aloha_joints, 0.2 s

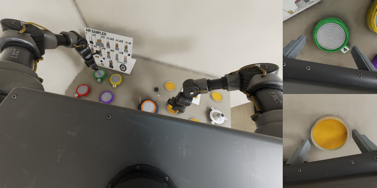R joints 71 25 -124 111 -55 -31 20, 345 -195 24, 0 0 -100, -47 -88 0, 102. L joints 81 45 -124 65 -50 10 -108, 542 496 78, 0 0 -100, -69 -73 0, 110. Torso joints 878. Base. Camera 108 12 750, 39 8 -92, 20 -98 0
[1.418, 0.786, -2.164, 1.133, -0.877, 0.176, -1.882, 1.00, 1.232, 0.431, -2.165, 1.939, -0.960, -0.541, 0.355, 0.93, 0.878, 0.000, 0.000, 0.000]

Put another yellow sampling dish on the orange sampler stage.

[1.417, 0.785, -2.164, 1.131, -0.877, 0.177, -1.883, 1.00, 1.208, 0.434, -2.153, 1.913, -0.955, -0.546, 0.327, 0.93, 0.879, 0.000, 0.000, 0.000]
